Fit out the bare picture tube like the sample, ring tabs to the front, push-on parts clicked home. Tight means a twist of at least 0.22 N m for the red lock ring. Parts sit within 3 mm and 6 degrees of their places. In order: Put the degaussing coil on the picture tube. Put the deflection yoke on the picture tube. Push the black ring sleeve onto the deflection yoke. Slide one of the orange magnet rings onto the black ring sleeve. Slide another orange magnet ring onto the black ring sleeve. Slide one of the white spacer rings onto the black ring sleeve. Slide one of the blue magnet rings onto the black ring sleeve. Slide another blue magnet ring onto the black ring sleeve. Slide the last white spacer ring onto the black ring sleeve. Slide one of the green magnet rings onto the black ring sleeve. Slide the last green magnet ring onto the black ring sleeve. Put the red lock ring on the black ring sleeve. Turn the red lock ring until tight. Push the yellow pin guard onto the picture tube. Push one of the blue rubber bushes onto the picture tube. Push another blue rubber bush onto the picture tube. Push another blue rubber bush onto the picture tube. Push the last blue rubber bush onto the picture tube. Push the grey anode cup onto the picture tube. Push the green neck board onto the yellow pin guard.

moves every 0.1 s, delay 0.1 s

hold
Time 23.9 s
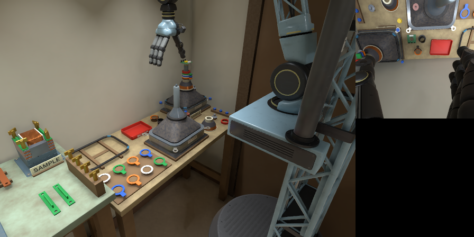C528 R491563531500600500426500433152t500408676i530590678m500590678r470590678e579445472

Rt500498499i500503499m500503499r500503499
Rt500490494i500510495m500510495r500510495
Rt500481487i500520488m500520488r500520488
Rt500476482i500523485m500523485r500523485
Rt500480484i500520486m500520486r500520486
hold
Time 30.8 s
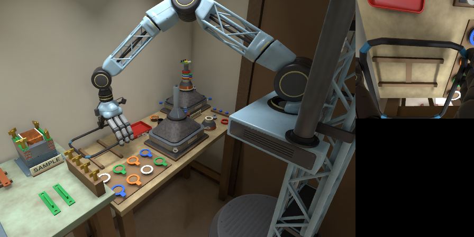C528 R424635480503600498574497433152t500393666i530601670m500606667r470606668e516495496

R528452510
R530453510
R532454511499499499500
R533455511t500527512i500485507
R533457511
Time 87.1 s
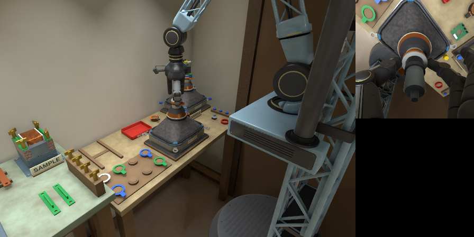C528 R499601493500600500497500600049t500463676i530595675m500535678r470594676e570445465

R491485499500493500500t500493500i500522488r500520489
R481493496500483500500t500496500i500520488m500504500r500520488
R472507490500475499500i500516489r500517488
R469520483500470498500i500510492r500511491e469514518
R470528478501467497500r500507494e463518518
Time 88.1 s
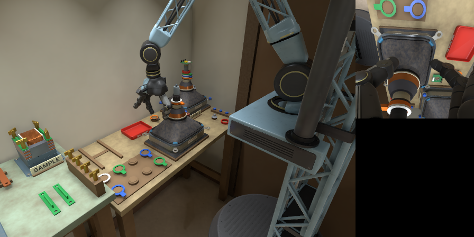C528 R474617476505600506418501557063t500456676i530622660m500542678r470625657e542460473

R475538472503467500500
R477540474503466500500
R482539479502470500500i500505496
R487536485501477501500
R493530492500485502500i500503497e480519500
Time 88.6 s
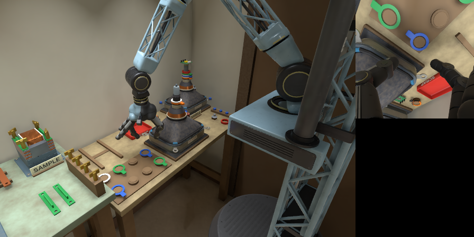C528 R462638463501599512400501500063t500456676i530624658m500542678r470625657e522475470

R498523497500492501500
R500519500
R500518500
R500517500
R501515501
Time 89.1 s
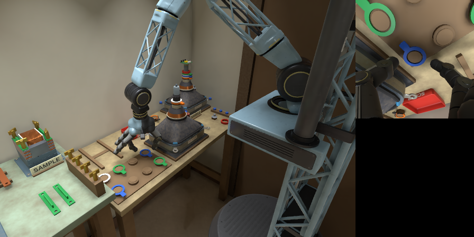C528 R460651461499599513401501489063t500456676i530625656m500542678r470625657e515482469

R501510500
R501505500
hold
hold
Rt500502500m500499500
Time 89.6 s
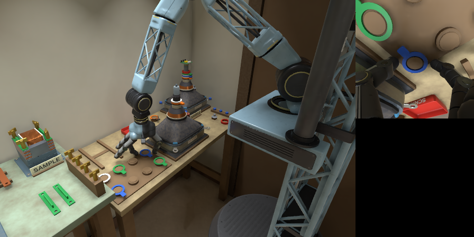C528 R460654462499599513401500490063t500456676i530625656m500542678r470625657e513483468

Rt500505500m500495500
Rt500508500m500492500
Rt500505500m500490500
Rt500505500m500495500
Rt500505500m500496500
Rt500503500i500498501
Rt500505499i500493506m500492498r500496503
Ri500493506m500491498r500492507
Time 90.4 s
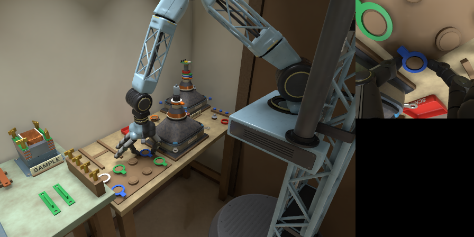C528 R460654462499599513401500490048t500463676i530625657m500534678r470625657e513483468

R500498500t500506499i500492506m500490498
R500495500i500492506r500492506
R500488500i500492506r500492506
R501481501i500492505r500492506
R504469503i500492505r500492505
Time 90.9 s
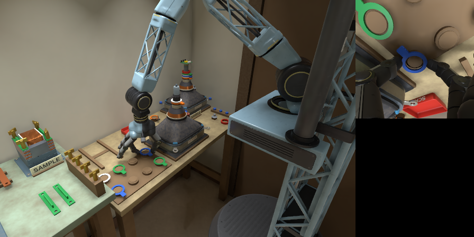C528 R460652461499599513401500490046t500464676i530613666m500533678r470614666e515482469

R508459505i500492505
R513452508i500492505r500497502
R517450510i500492505r500495503
R519450512i500492504r500495503
R520451513r500497501e546470507
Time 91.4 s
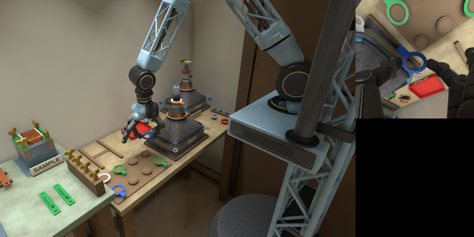C528 R467627465498599513401500490046t500464676i530600674m500533678r470605672e537463471

R520451513r500498501
R522452514i500497501r500498501
R522452514r500496502
R522452515
R523452516
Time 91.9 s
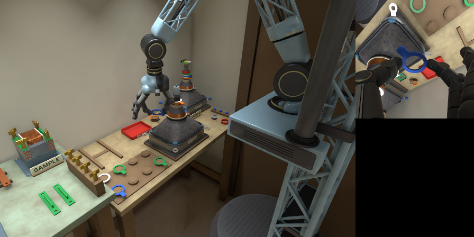C528 R477603472498599513401499490046t500464676i530595676m500533678r470600674e558451470

R524454517
R524456521r500498501
R524461525499500499500
R524472529
R522486530
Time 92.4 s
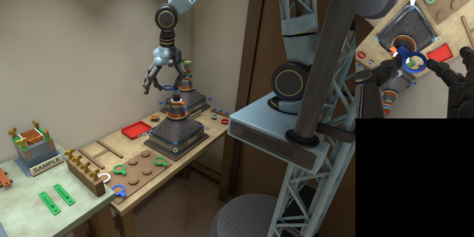C528 R491579482498599512401500489046t500464676i530594676m500533678r470597676e583441458

R516503524
R510517516
R505527507
R502531502
R500528500501499500500
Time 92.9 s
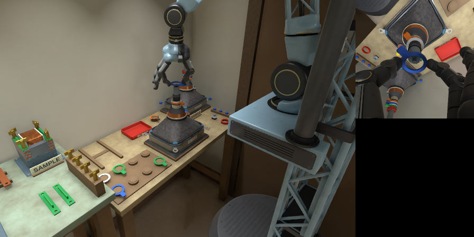C528 R498584492499599512401500489046t500464676i530594676m500533678r470597676e583441461

R500522500
R500512500
hold
hold
hold
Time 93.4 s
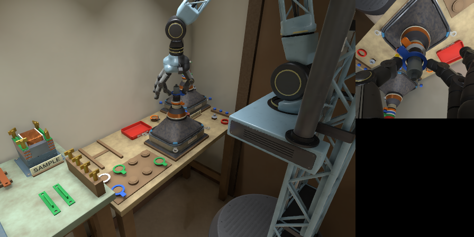C528 R498592492499599512401500489046t500464676i530594676m500533678r470597676e580442464

R500500500t500510498i500503499m500485496r500501499
R500501500t500515496m500477493
R500503500500499500500t500516496i500502499m500476493r500500499
R500506500i500499500r500499500
R500510500t500515496m500478493r500498501
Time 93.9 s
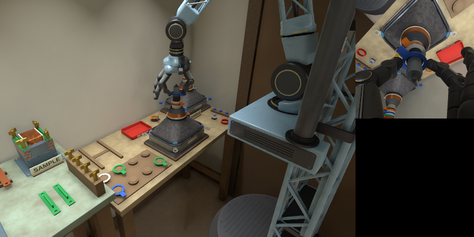C528 R498593492499599513401500488044t500464676i530597675m500532678r470597675e579443465

R500514500t500514496i500499501m500479494
R500516500m500480494
R500515500t500513497
R500508500i500499500r500499500
hold
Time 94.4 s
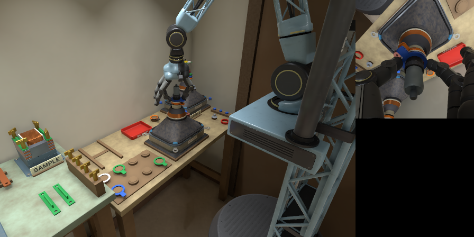C528 R498600492499599512401500488044t500465676i530595676m500532678r470595676e575445469

hold
hold
hold
Rt500510498m500485497
Rt500503499m500495499
R500499500t500499500m500501500
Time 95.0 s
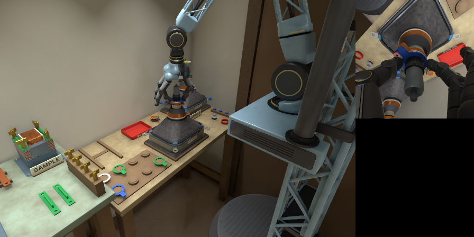C528 R498600492499599512401500488045t500464676i530595676m500533678r470594676e574445469

hold
Rt500499500
R500499500t500499500m500500499
R500490499500501500500t500497500m500502500
R501482496500502500500t500493500i500510495m500507500r500510495
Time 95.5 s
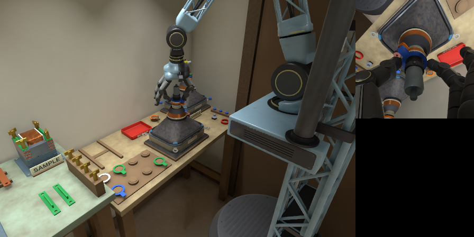C528 R498598492499599512401500488050t500462676i530595676m500535678r470594676e576444468

R500481485500506500500t500492500i500517491m500508500r500520489
R497487475499511500500t500495500i500517491m500506500r500518490
R492496468498516500500i500516489r500516490
R488504465497518500500i500514489r500512491
R483511464496518500500i500511491r500510492e479507508
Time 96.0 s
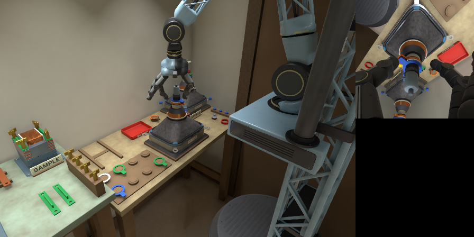C528 R496593481500599511400500508063t500456676i530615665m500542678r470616664e578442462

R479515464495518501500r500507494
R477517466494518501500i500504497
R476518465494518502500
R476520466494518503500
R476520466495518503500
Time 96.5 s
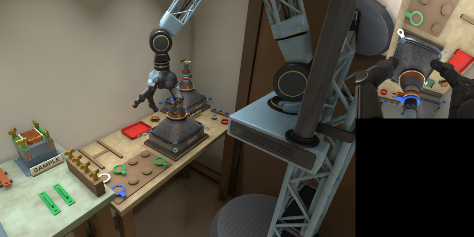C528 R484602461501600501409500541063t500456676i530625657m500542678r470624657e564447466

R476521466495517503500
R476521466495517504500
R476522467495518504500
R477522467496518505500
R476523466496518505500
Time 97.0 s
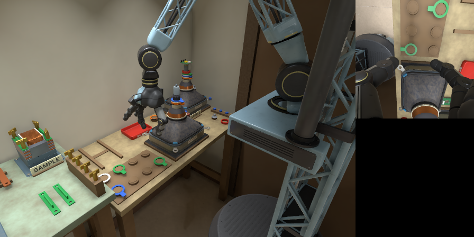C528 R469615441493600493430500572063t500456676i530625657m500542678r470624657e544456462

R476523465496518505500
R476523467497517505500
R477523467498517505500e475514473
R477523466498518505500e475517473
R475525466498518505500e474519469
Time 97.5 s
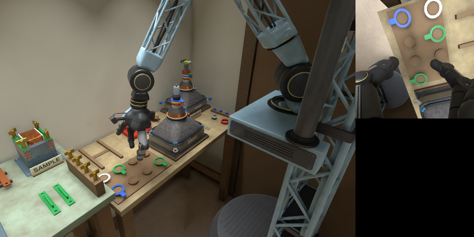C528 R455628423483598492458500591063t500456676i530625657m500542678r470624657e529465449

R474526465499518505500e474521463
R475527465500518504500e476522458
R479526470500515503500e480522457
R483524477500512502500e484520460
R490520487500508501500e488516471
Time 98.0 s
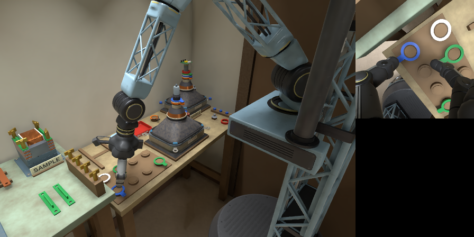C528 R443641407477597496485500599063t500456676i530625657m500542678r470624657e518474434

R495518494e491513482
R499517499e492512488
R500517500e492511491
R501516501e492511493
R500515500e493510492
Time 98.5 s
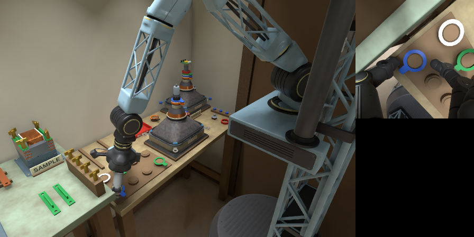C528 R441651404477597497489501599063t500456676i530625657m500542678r470624657e512482424

R500509500e496506494
R500503500e499502497
Re500500499
hold
Rt500501500m500499500
Rt500505500m500496500
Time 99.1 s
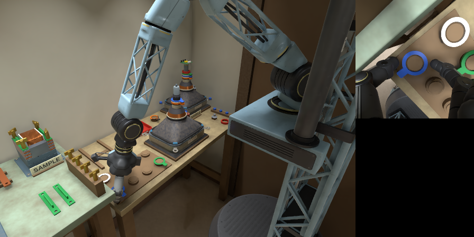C528 R441654404476597497489500599063t500456676i530625657m500542678r470624657e510485422

Rt500508500m500492500
Rt500501500m500499500
Rt500504499i500498502m500495499r500498502
Rt500507499i500493506m500491499r500493506
hold
R500498500i500492506m500493499r500492506
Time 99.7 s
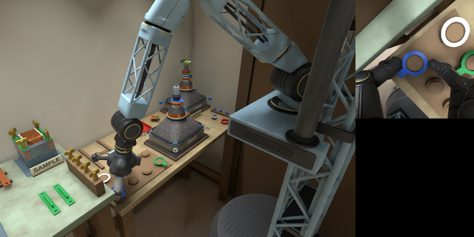C528 R441654404476597497489500599050t500461675i530623659m500535677r470622659e509485422

R500495500t500506500i500492506m500493499r500492506
R501489501t500506499i500492506m500492498r500492506
R502483503i500492505r500492505e509488508
R507475511t500506499i500492505r500492505e514481516
R512469521i500492505r500492505e520474524
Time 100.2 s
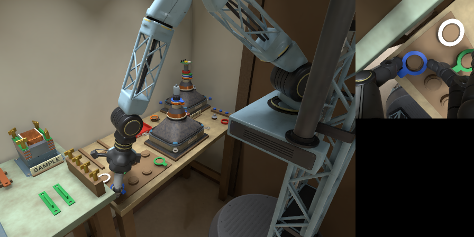C528 R441650405476597497489500599046t500464676i530611668m500533677r470610668e512482424

R517465530i500492505r500492505e524470530
R520465534i500492505r500492504e527470534
R521465536e530471536
R521465537e532473536
R521466537i500499500r500496501e534475536
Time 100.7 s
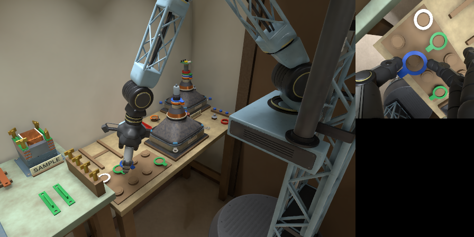C528 R452630422476597497489500599046t500464676i530599675m500533677r470598675e530463443

R521466537
R521466538e539477526
R521466538i500498501e540478516
R521467537500499499500e541479508
R521468537e541481504
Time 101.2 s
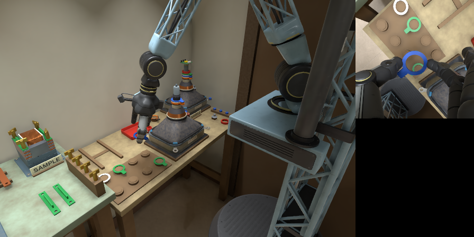C528 R462613440476597497489500599046t500464676i530598675m500533677r470594676e547453453

R521468537e541483505
R522468538e541484507
R522467538
R522468537
R523469537
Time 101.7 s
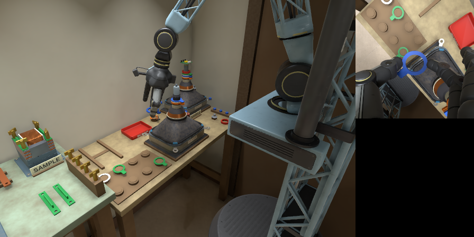C528 R475595461476597497489500599046t500464676i530596676m500533677r470594676e570443456

R524469538
R525470538
R526473538
R527480537
R527488534
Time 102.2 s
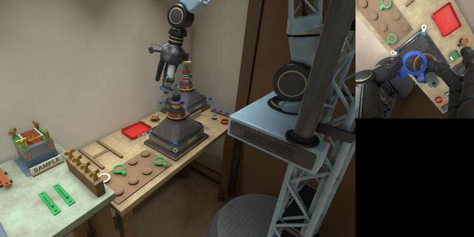C528 R490578483476597497488500599046t500464676i530596676m500533677r470594676e591438450

R522501525500501500500
R515515515
R507526508
R502530503
R500528500
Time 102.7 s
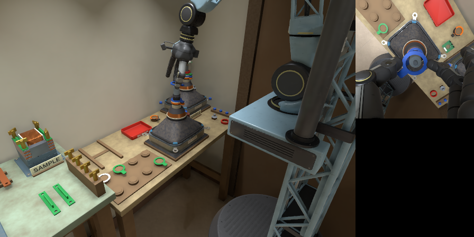C528 R499582492476597497489500599046t500464676i530596676m500533677r470594676e591439452

R500522499
R500513500
hold
hold
hold
